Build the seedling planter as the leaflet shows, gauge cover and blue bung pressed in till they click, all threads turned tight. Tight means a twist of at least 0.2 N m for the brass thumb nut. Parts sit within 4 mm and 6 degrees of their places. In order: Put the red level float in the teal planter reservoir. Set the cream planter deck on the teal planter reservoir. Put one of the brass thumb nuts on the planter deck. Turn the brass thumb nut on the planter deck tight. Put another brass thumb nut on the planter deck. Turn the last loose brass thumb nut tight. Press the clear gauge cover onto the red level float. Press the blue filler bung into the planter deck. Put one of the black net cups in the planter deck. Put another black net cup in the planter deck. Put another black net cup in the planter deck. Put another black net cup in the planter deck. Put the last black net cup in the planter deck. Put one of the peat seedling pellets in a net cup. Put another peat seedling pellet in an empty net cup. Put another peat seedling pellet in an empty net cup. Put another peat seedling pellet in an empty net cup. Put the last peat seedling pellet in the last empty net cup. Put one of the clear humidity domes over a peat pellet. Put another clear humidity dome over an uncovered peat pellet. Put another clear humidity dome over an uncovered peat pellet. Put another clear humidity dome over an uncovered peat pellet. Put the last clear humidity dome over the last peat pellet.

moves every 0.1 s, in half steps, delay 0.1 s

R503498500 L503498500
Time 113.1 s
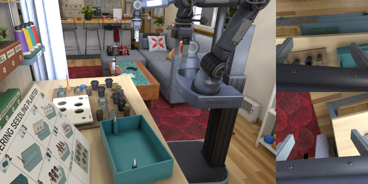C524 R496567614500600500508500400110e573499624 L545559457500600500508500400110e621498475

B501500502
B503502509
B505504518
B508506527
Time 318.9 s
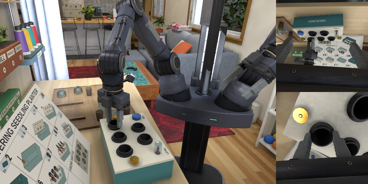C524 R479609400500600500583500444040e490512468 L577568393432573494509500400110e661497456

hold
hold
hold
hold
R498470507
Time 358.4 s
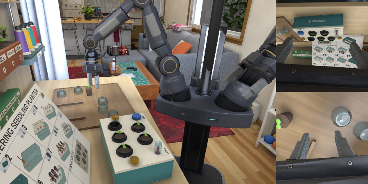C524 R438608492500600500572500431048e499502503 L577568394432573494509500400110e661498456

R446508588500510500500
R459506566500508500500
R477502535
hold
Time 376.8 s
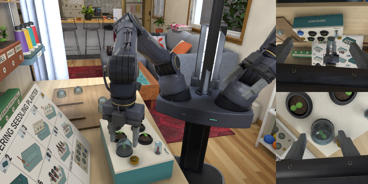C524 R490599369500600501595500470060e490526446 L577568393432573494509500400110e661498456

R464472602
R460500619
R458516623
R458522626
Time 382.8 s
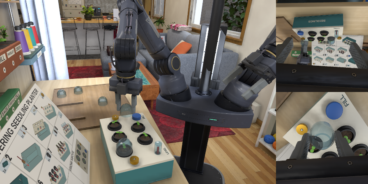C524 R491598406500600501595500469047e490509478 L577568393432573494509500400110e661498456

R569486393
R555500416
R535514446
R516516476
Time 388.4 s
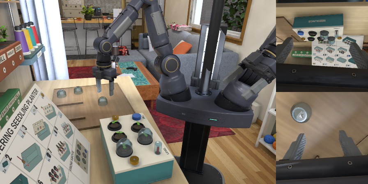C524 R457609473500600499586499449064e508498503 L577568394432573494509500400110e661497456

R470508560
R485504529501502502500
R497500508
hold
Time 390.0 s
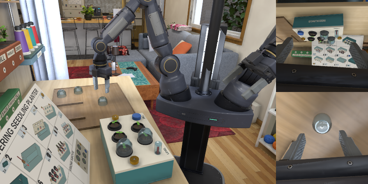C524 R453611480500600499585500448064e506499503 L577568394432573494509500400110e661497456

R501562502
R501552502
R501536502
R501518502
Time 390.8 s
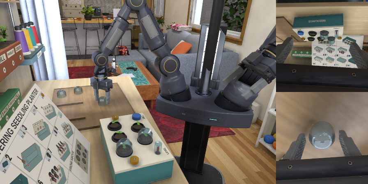C524 R453626480500600500585500448064e495504500 L577568394432573494509500400110e661497456

hold
R501498502500500500497
hold
R501498502500500500497
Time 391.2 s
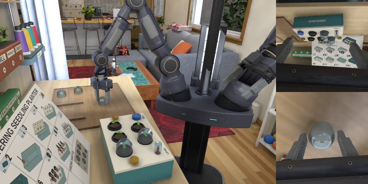C524 R454626480500600500585500448058e495504500 L577568394432573494509500400110e661497456

hold
R501498502500500500497
hold
R501498502500500500497
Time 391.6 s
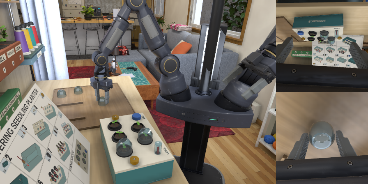C524 R454626480500600500585500448052e495504500 L577568394432573494509500400110e661497456

hold
R501500502500500500497
hold
R501500502500500500497
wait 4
R502470499
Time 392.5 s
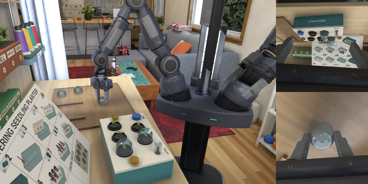C524 R454626480500600500585500448047e495504500 L577568394432573494509500400110e661497456

R505440490
R511422464
R522426436500498500500
R528442407
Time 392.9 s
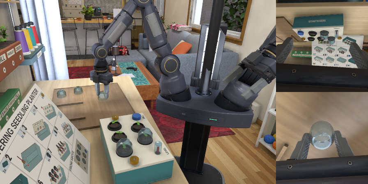C524 R455615476500600500585500448047e502500501 L577568394432573494509500400110e661497456

R535462391500498500500
R537476384
R539476380498498501500
R539476382e465516475
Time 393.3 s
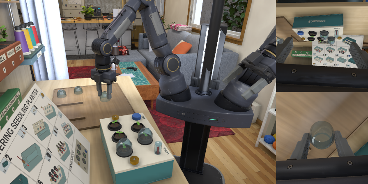C524 R463606450500600500586501449047e502500499 L577568394432573494509500400110e661498456

R539474382499498498500
R539476385499498498500
R539476382
R539476385500498500500
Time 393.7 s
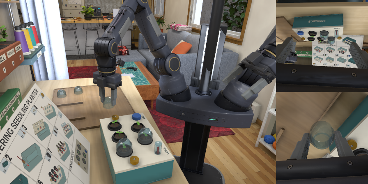C524 R470602429500600500587500450047e496503493 L577568394432573494509500400110e661498456

R539474382
R539474382498498501500
R539476382497498500500
R537476387
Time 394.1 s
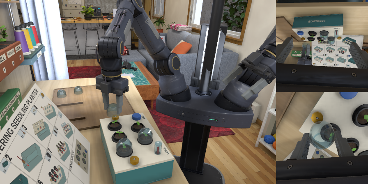C524 R478597404500600500587500451047e490509478 L577568393432573494509500400110e661498456

R535482393500498500500
R526506423
R516526452
R507524484
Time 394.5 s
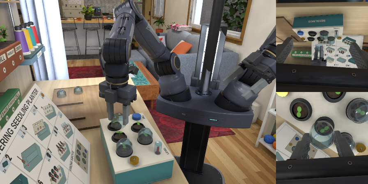C524 R485596384500600501588501452047e489516461 L577568393432573494509500400110e661498456

R502508499
hold
hold
hold
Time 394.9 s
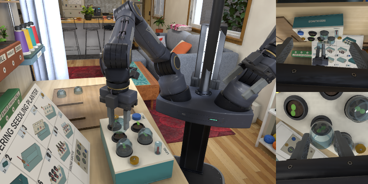C524 R485598383500600500588500452047e489517458 L577568394432573494509500400110e661498456

hold
hold
R500498503
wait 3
R501516504e490508501
R501530504
R501526504
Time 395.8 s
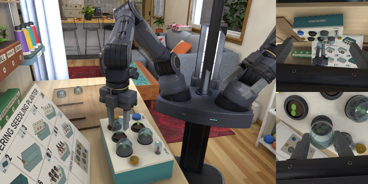C524 R485600384500600500588500452047e487519458 L577568394432573494509500400110e661498456

hold
hold
hold
R498500501
R500504500
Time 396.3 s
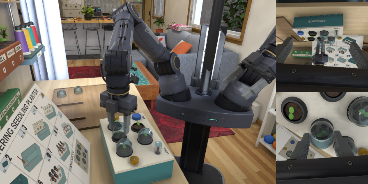C524 R485603384500600500588500452047e487519458 L577568394432573494509500400110e661498456

R500506500
R501508502
R501508502
R500508503
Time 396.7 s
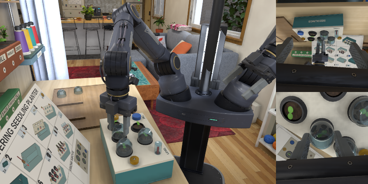C524 R485604384500600500588500452047e487519458 L577568394432573494509500400110e661498456

R500508503
R501508502
R501506502
R501502502
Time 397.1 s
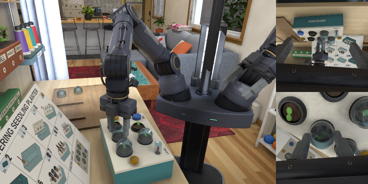C524 R485606384500600500588500452047e487520457 L577568394432573494509500400110e661498456

hold
hold
R501498502500498500513
hold
hold
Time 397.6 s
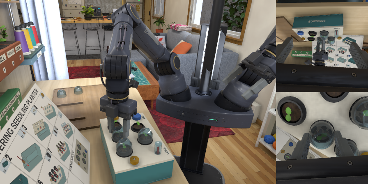C524 R485607384500600500588500453048e487520457 L577568394432573494509500400110e661498456

hold
R500482503
R498454507
R484436524498502501504
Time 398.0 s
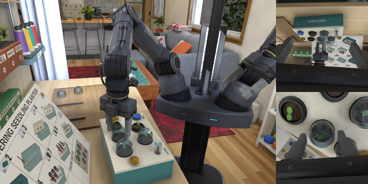C524 R485604384500600500588500453060e487520457 L577568393432573494509500400110e661498456

R462442554500504500500
R440464581500506500500
R428490594500506500500
R421508602500506500500
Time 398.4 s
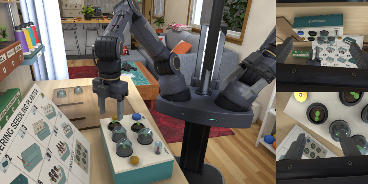C524 R473595398499600500587500450064e487512472 L577568394432573494509500400110e661498456

R424514602500506500500
R424514602500508500500
R423512603500508500500
R423512603500506500500
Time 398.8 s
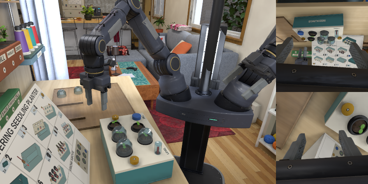C524 R459598416500600499584500446064e488509482 L577568394432573494509500400110e661498456

R423512603500506500500e498498544
R421514605500506500500
R421514602501506502500
R421514602501508502500
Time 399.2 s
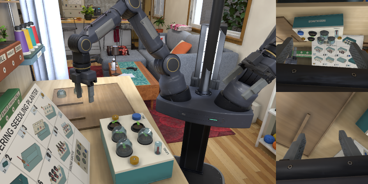C524 R442601437500600499582499443064e488508491 L577568394432573494509500400110e661498456

R423512600500508500500
R424512602500506500500
R423512603501506502500
R426512601501506502500
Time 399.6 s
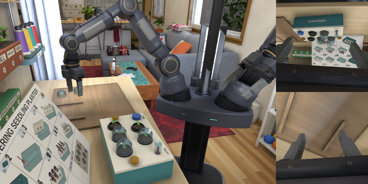C524 R426604458500600499579499439064e485510496 L577568394432573494509500400110e661498456

R424512602500506500500
R423514603500506500500
R423514603500508500500e458544528
R424512602501508502500
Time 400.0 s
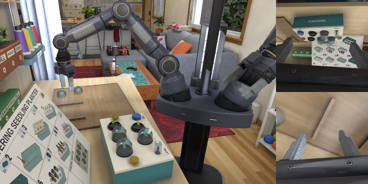C524 R407607481501600499576499435064e477518501 L577568394432573494509500400110e661498456

R424512602501506502500
R435510587501506502500
R448508571
R467504547
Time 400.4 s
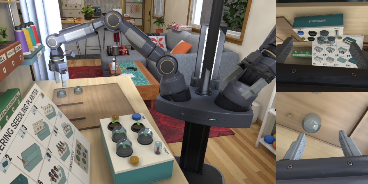C524 R393610499500600500573500432064e468530505 L577568394432573494509500400110e661498456

R486500520498502501500
hold
hold
R503498500
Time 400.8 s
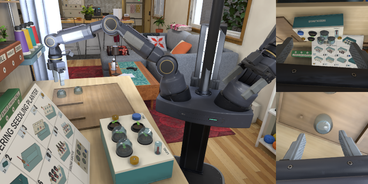C524 R391610502500600499572499431064e467532506 L577568394432573494509500400110e661498456

hold
hold
R504498499
hold
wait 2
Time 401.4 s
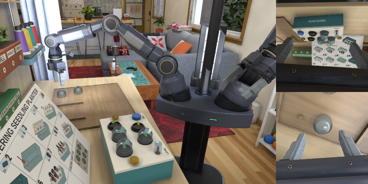C524 R391610502500600499572500431064e467532506 L577568394432573494509500400110e661498456

R503522497
R503548497
R504564499
R503560500
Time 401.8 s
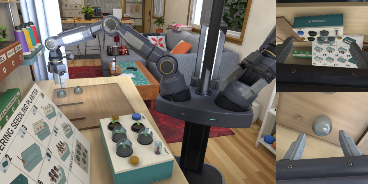C524 R391615501500600499572500431064e466533506 L577568394432573494509500400110e661498456

R503546500
R503532500
R501514502
hold
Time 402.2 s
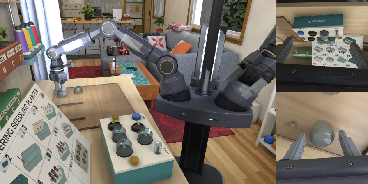C524 R391625501500600499572500431064e464537506 L577568394432573494509500400110e661498456

hold
R503498500500500500497
R503498500500500500496
hold
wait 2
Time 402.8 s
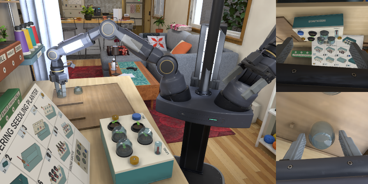C524 R391626501500600500572500431060e463537506 L577568394432573494509500400110e661498456

R503496500501500502497
hold
R501498502500500500497
hold
